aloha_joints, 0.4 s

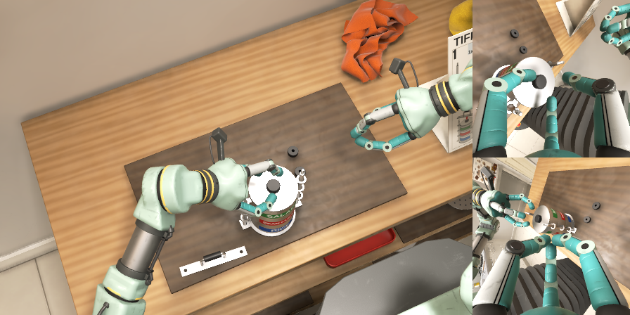R joints 52 46 -36 127 -114 82 -31, 440 -79 256, 21 79 -58, -15 -56 -82, 3, tips 0 -10 147, 8 5 146, -9 5 147. L joints 50 49 -39 115 -101 86 -60, 440 113 210, 2 -79 -61, 1 -61 79, 47, tips 0 28 146, 30 -17 147, -29 -16 147. Torso joints 413. Base. Camera 61 313 1205, 41 -15 -90, -39 -92 -3
[0.871, 0.855, -0.687, 2.015, -1.769, 1.502, -1.055, 0.33, 0.000, 0.028, 0.146, 0.030, -0.017, 0.147, -0.029, -0.016, 0.147, 0.906, 0.803, -0.631, 2.222, -1.997, 1.438, -0.542, 0.02, 0.000, -0.010, 0.147, 0.008, 0.005, 0.146, -0.009, 0.005, 0.147, 0.413, 0.000, 0.000, 0.000]

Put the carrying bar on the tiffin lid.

[1.070, 0.874, -0.749, 2.031, -1.831, 1.698, -0.752, 0.31, 0.000, 0.030, 0.147, 0.026, -0.015, 0.147, -0.026, -0.015, 0.147, 0.907, 0.802, -0.631, 2.222, -1.997, 1.438, -0.542, 0.02, 0.000, -0.009, 0.147, 0.008, 0.005, 0.147, -0.008, 0.004, 0.147, 0.413, 0.000, 0.000, 0.000]
